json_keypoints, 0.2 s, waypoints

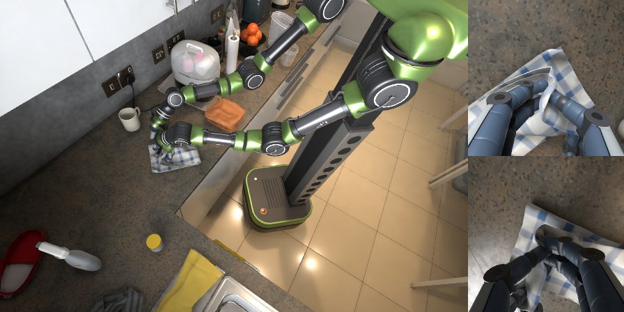R 762 -43 987, 18 8 -98, -79 -59 -19, 0, tips 0 -5 144, 12 5 146, -12 2 146. L 746 51 988, 20 -3 -98, 84 -51 18, 0, tips 0 8 145, 12 -6 147, -12 -4 147. Base. Camera 605 648 1903, -16 -52 -84, -98 17 9
{"right": {"points": [740.1, -52.4, 1104.5, 769.4, -37.1, 988.7, 753.7, -48.9, 984.9], "thumb": [0.0, -4.6, 144.0], "index": [11.5, 4.7, 146.1], "middle": [-11.5, 1.8, 145.7]}, "left": {"points": [721.8, 53.9, 1105.2, 753.9, 45.5, 989.4, 737.1, 55.7, 985.8], "thumb": [0.0, 7.8, 145.0], "index": [11.5, -5.7, 146.6], "middle": [-11.5, -3.8, 147.3]}, "base": [0.0, 0.0, 0.000]}

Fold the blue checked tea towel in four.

{"right": {"points": [758.1, -50.1, 1085.9, 790.1, -34.7, 970.9, 774.4, -46.3, 966.7], "thumb": [0.0, 20.8, 127.1], "index": [11.5, -17.4, 133.9], "middle": [-11.5, -19.0, 133.2]}, "left": {"points": [737.8, 56.2, 1086.6, 773.0, 48.1, 971.7, 755.5, 58.9, 967.5], "thumb": [0.0, -20.6, 127.4], "index": [11.5, 17.7, 133.3], "middle": [-11.5, 21.3, 132.8]}, "base": [-0.2, -0.7, 0.001]}
